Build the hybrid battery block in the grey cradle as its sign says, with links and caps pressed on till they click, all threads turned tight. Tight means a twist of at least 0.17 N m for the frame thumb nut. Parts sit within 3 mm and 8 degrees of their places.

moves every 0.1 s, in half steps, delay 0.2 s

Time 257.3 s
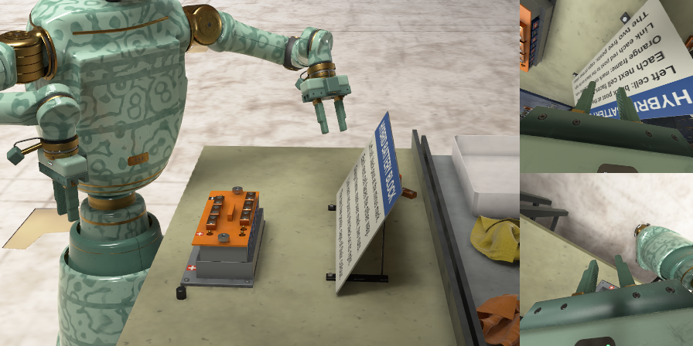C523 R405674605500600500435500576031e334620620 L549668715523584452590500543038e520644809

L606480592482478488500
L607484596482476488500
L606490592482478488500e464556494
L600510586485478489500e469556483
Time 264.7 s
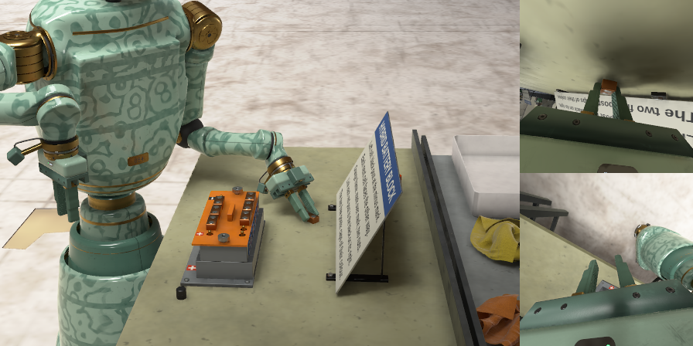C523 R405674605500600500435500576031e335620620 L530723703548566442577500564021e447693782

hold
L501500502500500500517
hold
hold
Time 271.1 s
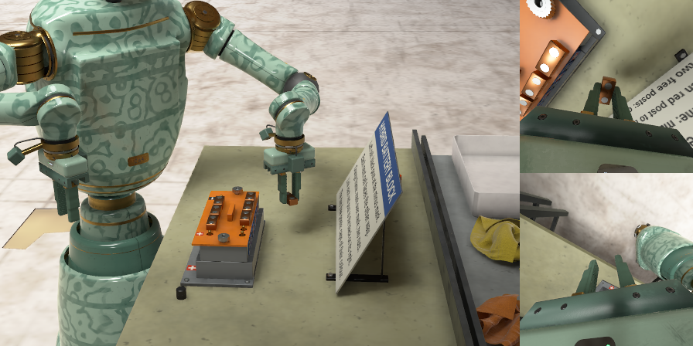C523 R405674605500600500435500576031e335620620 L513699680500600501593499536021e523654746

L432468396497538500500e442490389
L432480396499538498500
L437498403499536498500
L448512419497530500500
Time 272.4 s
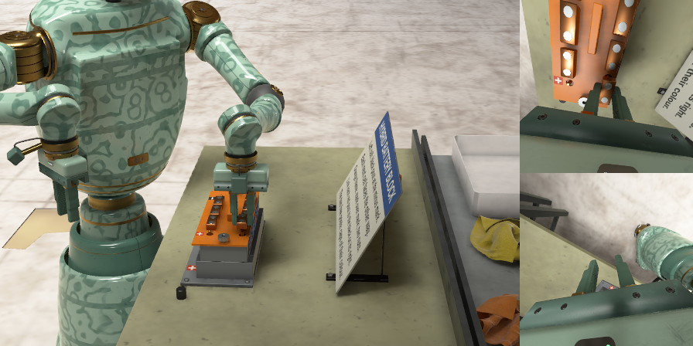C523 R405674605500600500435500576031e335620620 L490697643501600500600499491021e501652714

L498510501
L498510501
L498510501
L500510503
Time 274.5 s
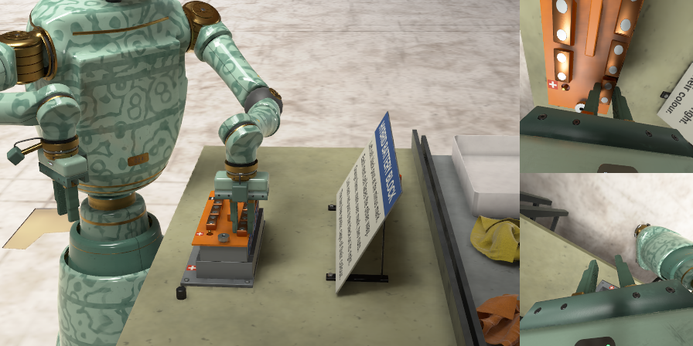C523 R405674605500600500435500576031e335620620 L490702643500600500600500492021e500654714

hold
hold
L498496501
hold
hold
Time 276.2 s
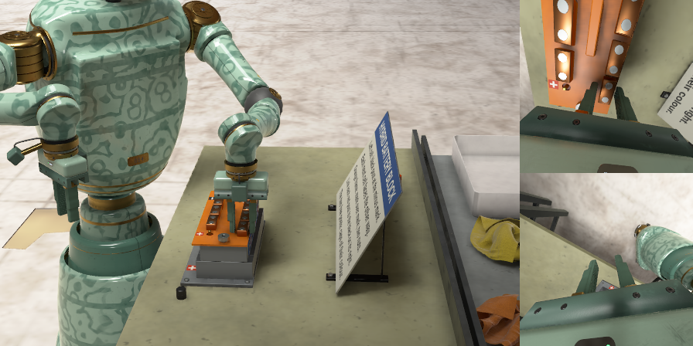C523 R405674605500600500435500576031e335620620 L490701643500600500600500492031e500654714

L522456563
L533466596
L543474617
L547478623
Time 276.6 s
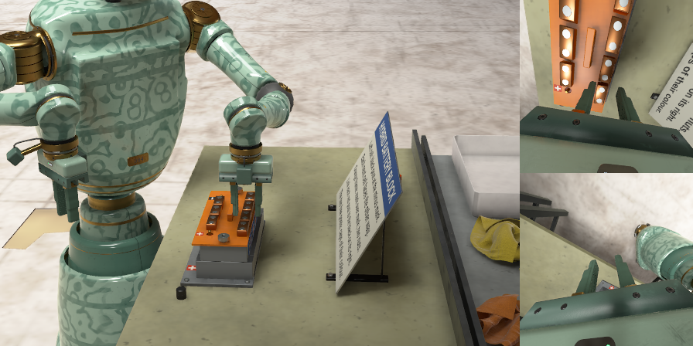C523 R405674605500600500435500576031e335620620 L494693655500600500600500492037e511653723

L550480624e568490614
L552480623e554488616
L557482619e545482620
L563482617e536478624
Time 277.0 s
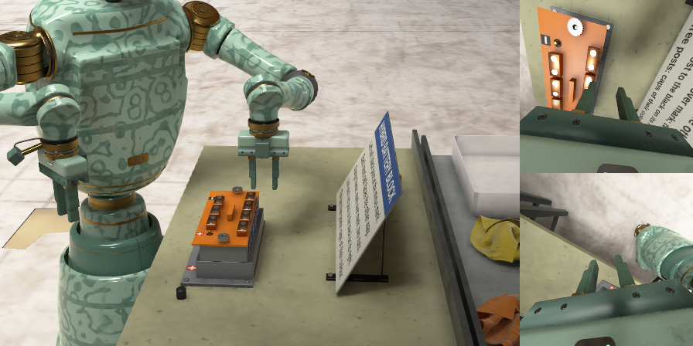C523 R405674605500600500435500576031e334620620 L504688680500600499600500492037e525651747

L566486615
L569488613
L575490611
L582492606
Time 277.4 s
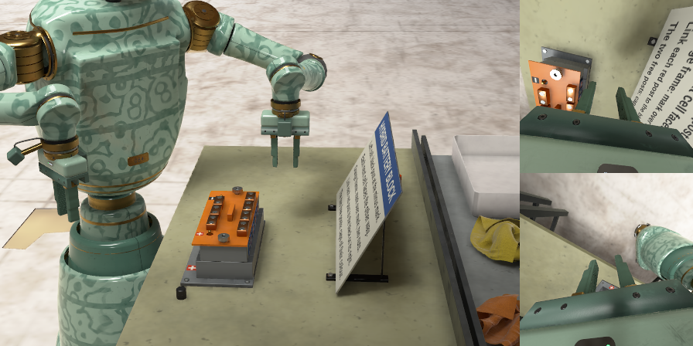C523 R405674605500600500435500576031e334620620 L518685704500600500600500492037e531646773

L587494603e486460612
L589496599500500500500
L593498594
L598500588
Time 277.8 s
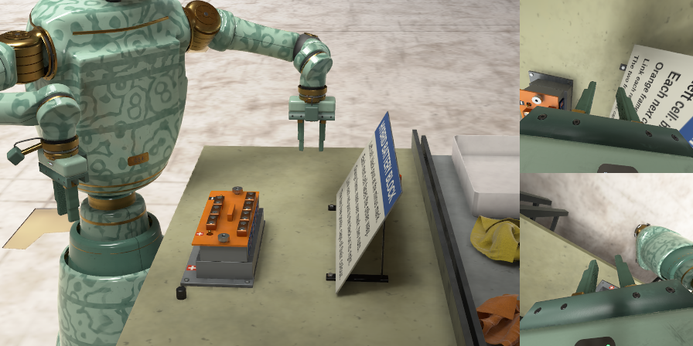C523 R405674605500600500435500576031e335620620 L535684725499600500600501492037e529637797

L602504583
L607506579
L609508572
L613512567
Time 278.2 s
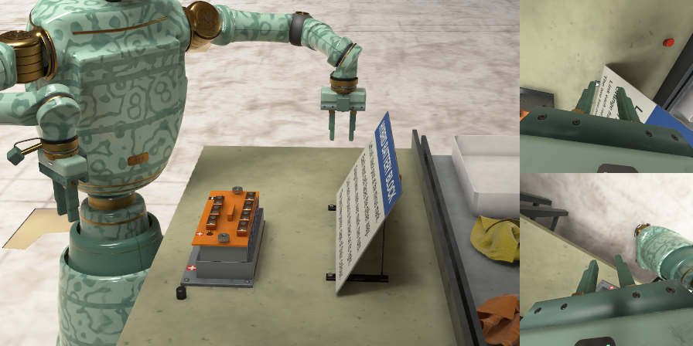C523 R405674605500600500435500576031e334620620 L556684743499600500600501492037e526626808

L611520561
L611530557
L603554550
L588576541
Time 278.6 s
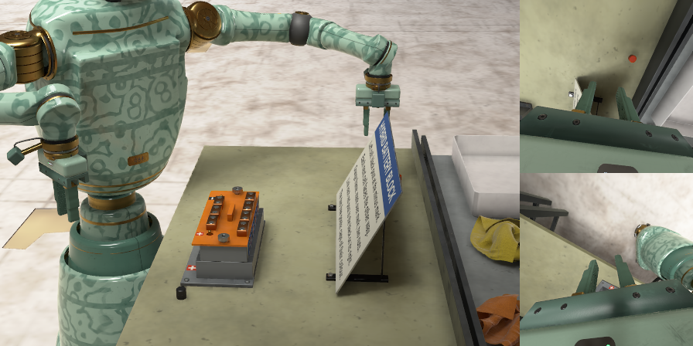C523 R405674605500600500435500576031e335620620 L580688756499600500600501492037e527630805

L557596526502502499500
L529598514
L512582504
L502554499
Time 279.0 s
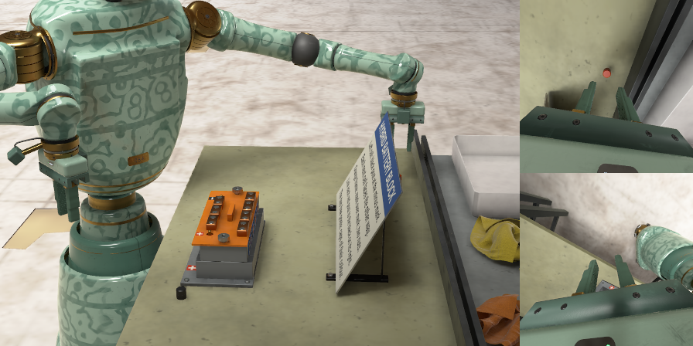C523 R405674605500600500435500576031e335620620 L593706764498600500600502491037e528642793

L498528497
hold
hold
hold
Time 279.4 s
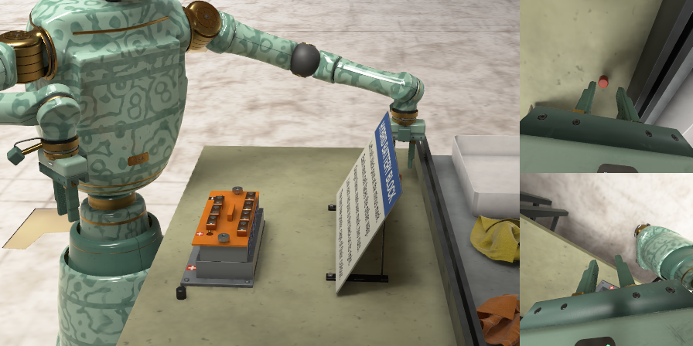C523 R405674605500600500435500576031e335620620 L594713764499600500600501491037e528646790

hold
hold
L499498498
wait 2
L500502500
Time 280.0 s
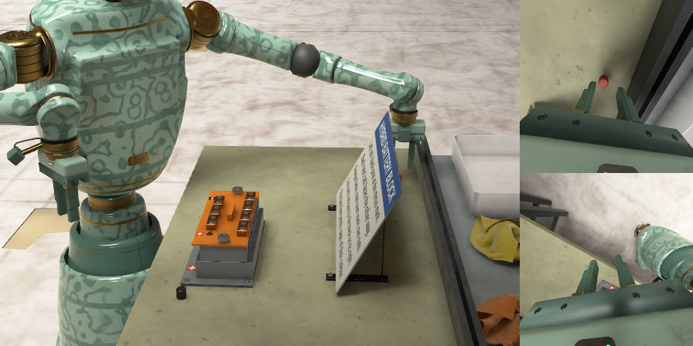C523 R405674605500600500435500576031e335620620 L593713763499600500600501491037e528646790

L496520501
L490538500499500498500
L490544500
L494540499
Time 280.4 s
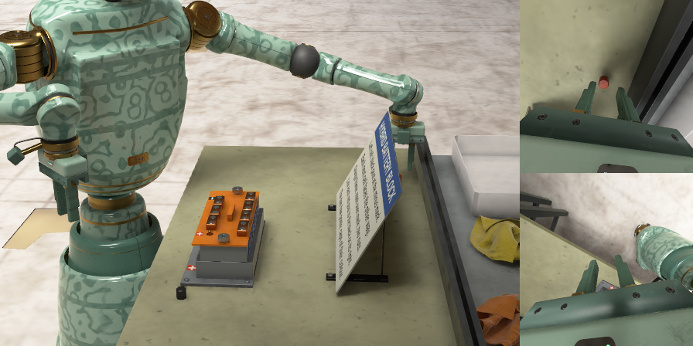C523 R405674605500600500435500576031e335620620 L593717763500600500600500491037e527647790

L498528501
L500514500
L500504500
hold
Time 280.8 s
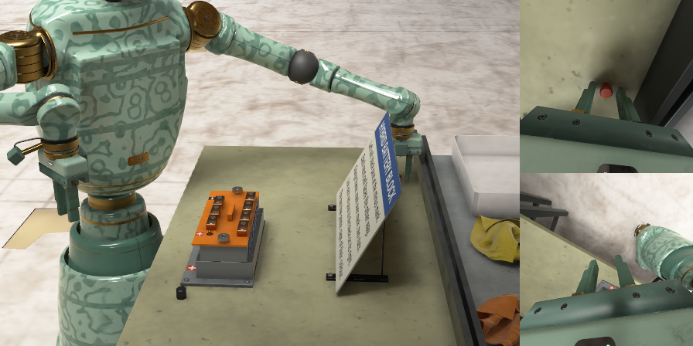C523 R405674605500600500435500576031e335620620 L592723763500600500600500491037e527650788

hold
L498498501500500500463
hold
hold
hold
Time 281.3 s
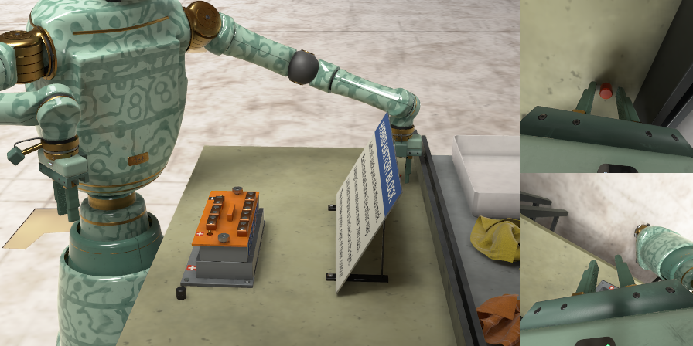C523 R405674605500600500435500576031e335620620 L592723763500600500600500491020e526650788

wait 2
L500472500
L500442500
L494410499
L488390494
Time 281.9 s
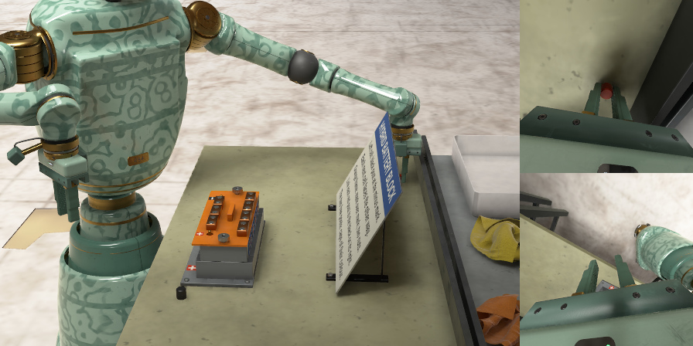C523 R405674605500600500435500576031e335620620 L592720763500600500600500491020e527647791

L475376486
L462376473
L440390459
L423410446
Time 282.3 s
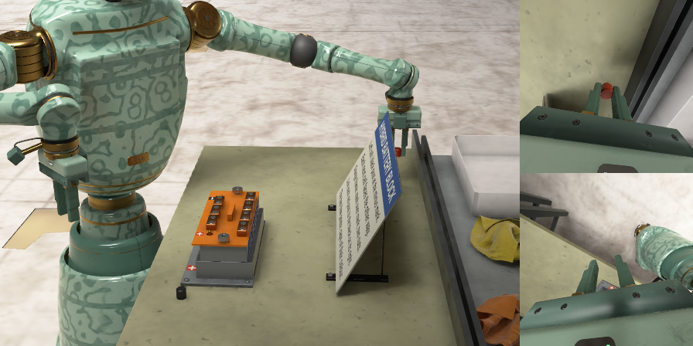C523 R405674605500600500435500576031e335620620 L589697761501600500600499491020e527636800

L406440436
L395464427
L389488422
L389502419
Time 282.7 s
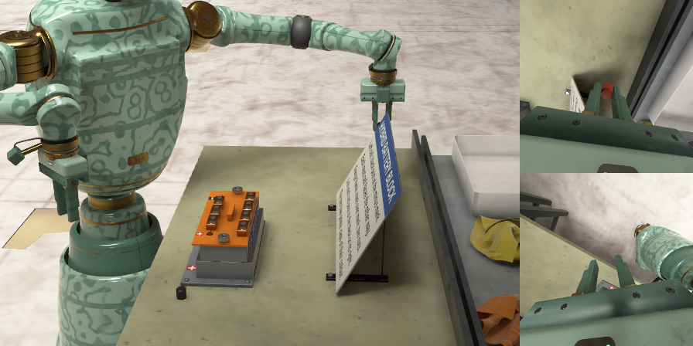C523 R405674605500600500435500576031e335620620 L572681749501600500600499491020e527628805

L390508416
L393508414
L397508409
L399508408
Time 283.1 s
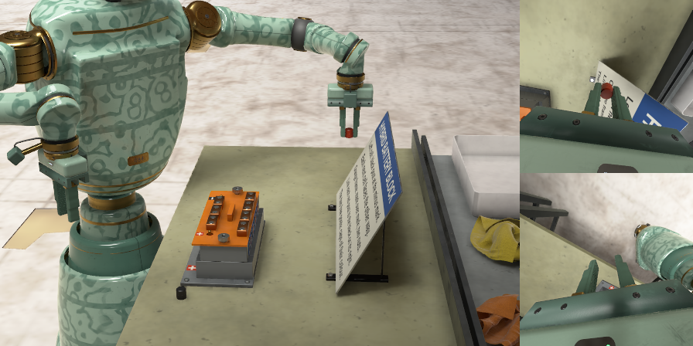C523 R405674605500600500435500576031e335620620 L550681732501600500600499491020e529634799

L402508405
L405508406
L405508403e504536390
L407508402e495532384
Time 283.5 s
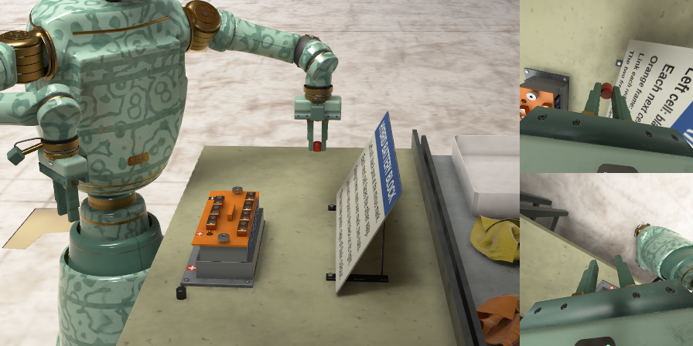C523 R405674605500600500435500576031e335620620 L529683712500600500600500491020e531642780

L410508399e487526380
L413508400e477518380
L413508397e468516381
L415508396e458512381
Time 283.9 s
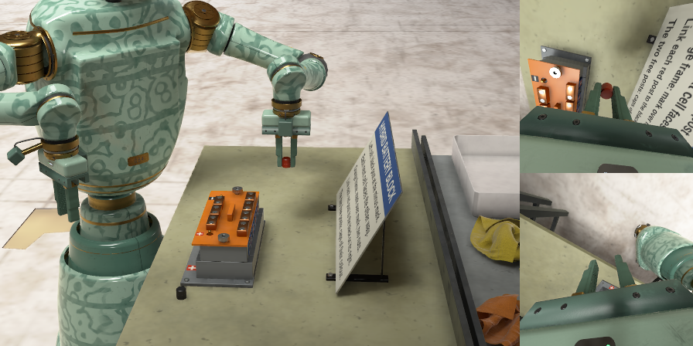C523 R405674605500600500435500576031e335620620 L510685691500600500600500491020e529648755

L417508395e447510386
L418508394e435508389
L420508393497498500500e425506394
L423510393e416506400
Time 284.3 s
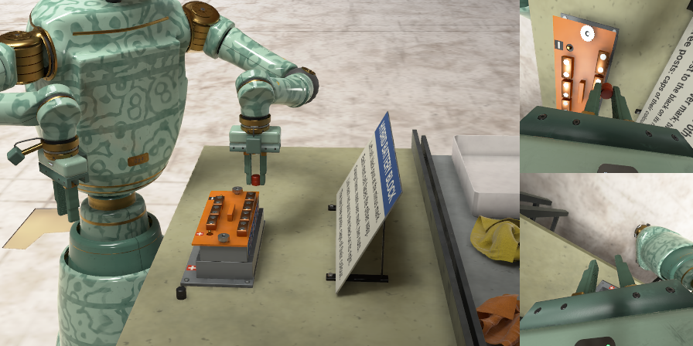C523 R405674605500600500435500576031e335620620 L493687669500600501600500491020e518649730

L428516397e409506412
L437524410e411506428
L458534439
L478536469
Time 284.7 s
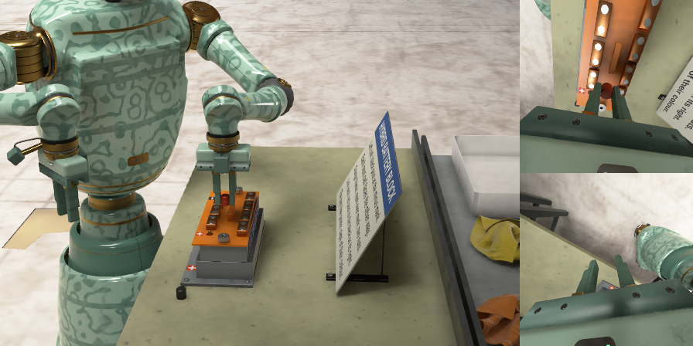C523 R405674605500600500435500576031e335620620 L477690647500600501600500492020e500650711

L496524491
L502510499
hold
L501500502
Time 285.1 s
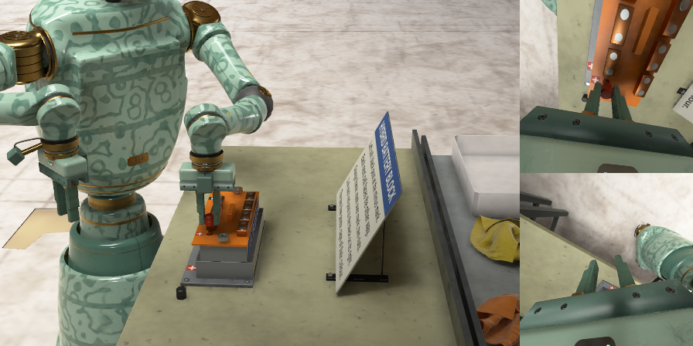C523 R405674605500600500435500576031e335620620 L473696641500600500600500492020e494652709

hold
hold
L501500502
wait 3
L500500503
L498504504
L496508505500502500500
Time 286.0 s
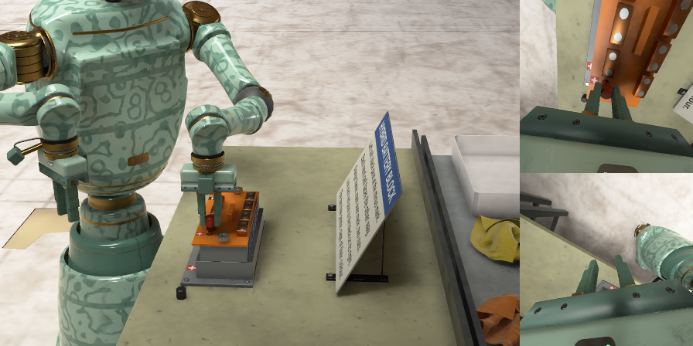C523 R405674605500600500435500576031e335620620 L473696641500600500600500492020e495652709

L495510503
L497510502
L498510501501500502500
L498508501
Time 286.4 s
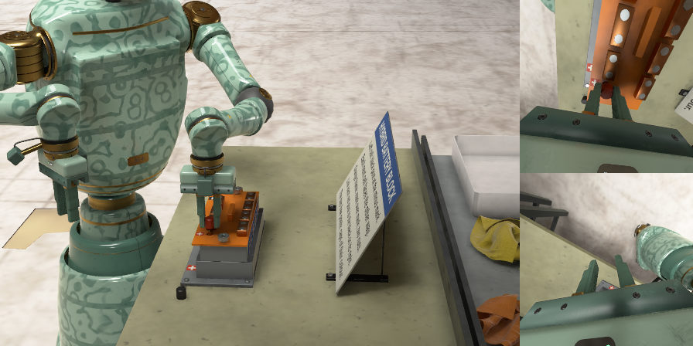C523 R405674605500600500435500576031e335620620 L472698642500600500600500491020e494653710

L498508501
L500510500
L501512502
L500516503
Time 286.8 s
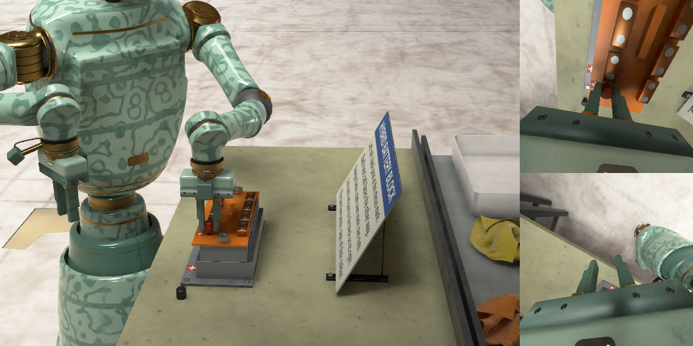C523 R405674605500600500435500576031e335620620 L472700641500600500600500491020e494654710

L500512503
L500512503
L500518503
L500522503
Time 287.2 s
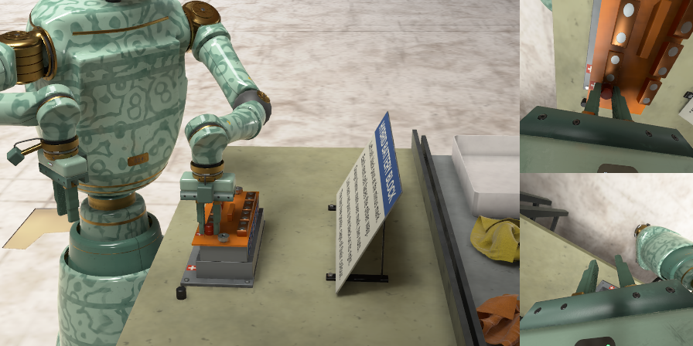C523 R405674605500600500435500576031e335620620 L472701641500600500600500491020e493654710

L500526503
L501530504
L501534504
L502500499500500500500
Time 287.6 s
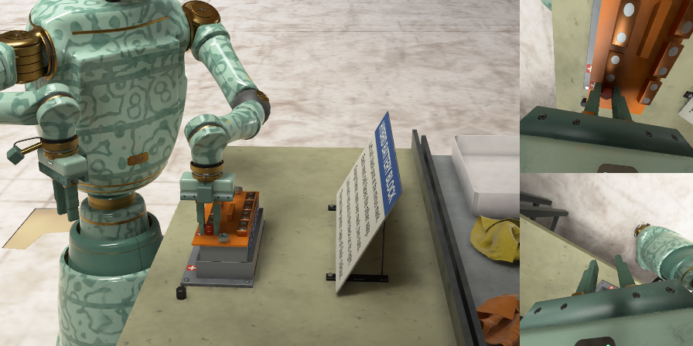C523 R405674605500600500435500576031e335620620 L472701641500600499600500491020e493654710

hold
hold
hold
hold
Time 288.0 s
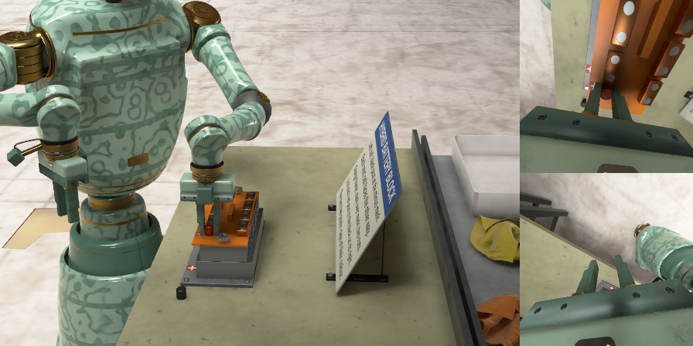C523 R405674605500600500435500576031e335620620 L472702641500600499600500491020e493655710

hold
L500494500
L502490499
hold
hold
L498498501
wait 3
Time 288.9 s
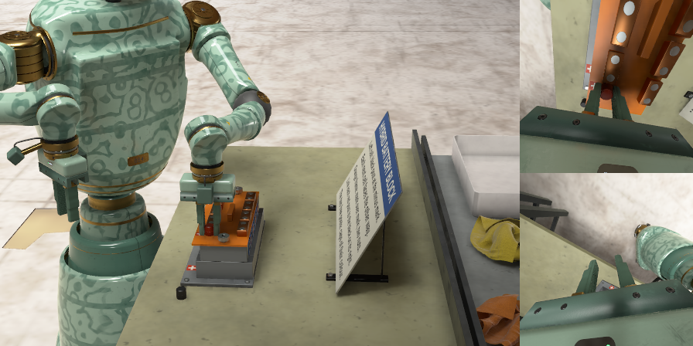C523 R405674605500600500435500576031e335620620 L472702641500600499600500491020e493655710

L500498503500500500510
hold
hold
L500500500
L500498500
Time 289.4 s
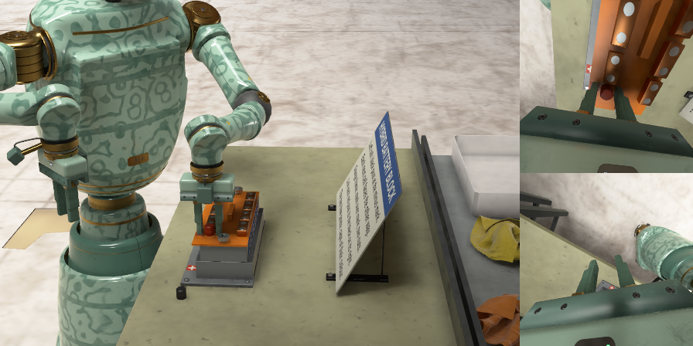C523 R405674605500600500435500576031e335620620 L472702641500600499600500491030e493655710

L503478505
L508454514
L523448543
L538458578
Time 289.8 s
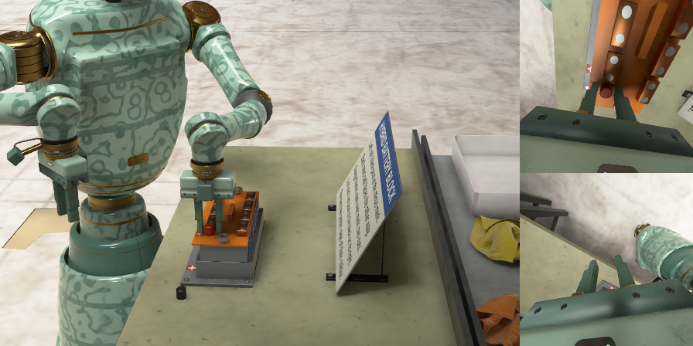C523 R405674605500600500435500576031e335620620 L473697642500600499600500491030e496653710

L554468604
L560472614503500500500
L566472612e583484593
L573472608e572484599
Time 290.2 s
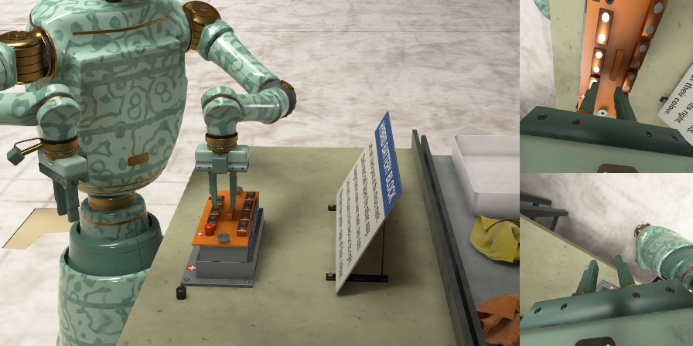C523 R405674605500600500435500576031e335620620 L483690661500600498600500491030e513651725

L580472603503502500500e565480603
L585472597e555474606
L592472592e546472607
L594472588e536472607
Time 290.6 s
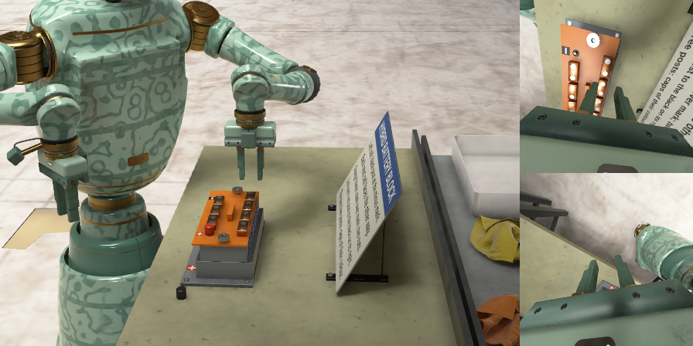C523 R405674605500600500435500576031e334620620 L499684682500600499599500490030e527647746

L599474585e526472604
L602474580e516472599
L599474572503502500500e508474585
L594476564
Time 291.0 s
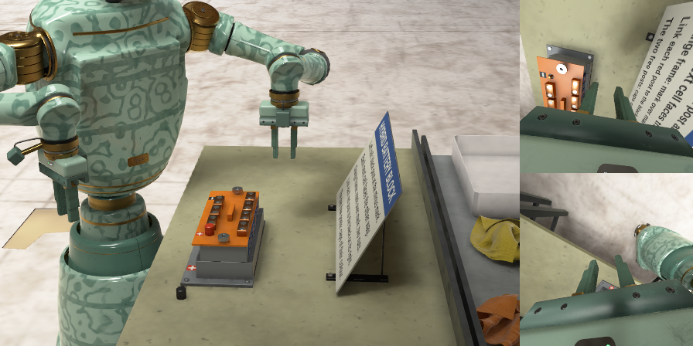C523 R405674605500600500435500576031e334620620 L519678700500600499599500490030e533642768

L575482548
L553488534
L528492519
hold
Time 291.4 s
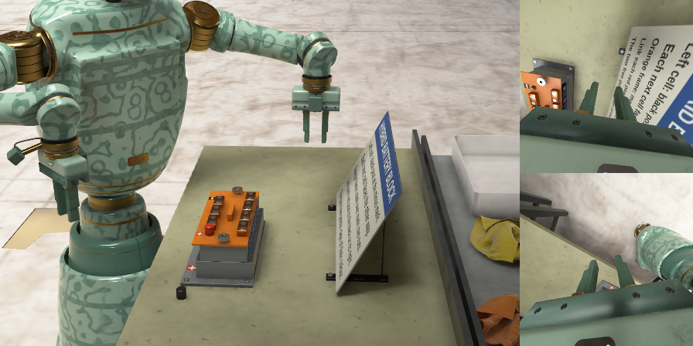C523 R405674605500600500435500576031e334620620 L534674710499600500599501489030e533637780

hold
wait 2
L500498500
L499498498
hold
